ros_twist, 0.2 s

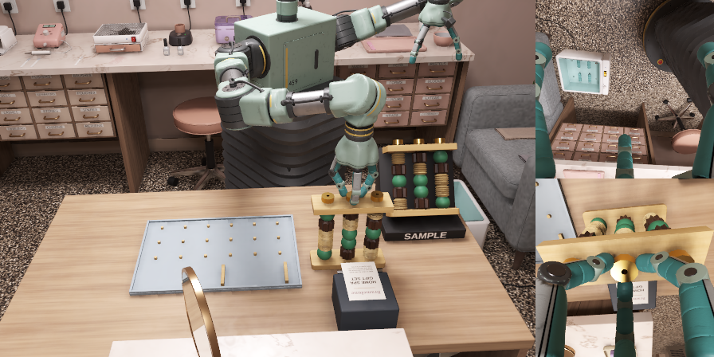R 585 -280 203, 0 0 -100, 95 31 0, 25, tips 0 -21 146, 17 11 146, -17 10 147. L 351 286 339, 0 0 -100, 0 -100 0, 142, tips 0 82 147, 71 -41 147, -71 -41 147. Base. Camera 1208 -1007 859, -66 52 -54, 62 78 -2

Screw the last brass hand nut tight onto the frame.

right_twist: {linear: {x: -0.005, y: 0.000, z: 0.015}, angular: {x: 0.03, y: -0.01, z: 1.53}}
right_gripper: {position: 0.031}
right_thumb: {thumb_x: 0.000, thumb_y: -0.021, thumb_z: -0.002}
right_index: {index_x: 0.016, index_y: 0.008, index_z: -0.001}
right_middle: {middle_x: -0.014, middle_y: 0.009, middle_z: -0.002}
left_twist: {linear: {x: 0.000, y: 0.000, z: 0.000}, angular: {x: 0.00, y: 0.00, z: 0.00}}
left_gripper: {position: 0.142}
left_thumb: {thumb_x: 0.000, thumb_y: 0.000, thumb_z: 0.000}
left_index: {index_x: 0.000, index_y: 0.000, index_z: 0.000}
left_middle: {middle_x: 0.000, middle_y: 0.000, middle_z: 0.000}
cmd_vel: {linear: {x: 0.000, y: 0.000}, angular: {z: 0.00}}
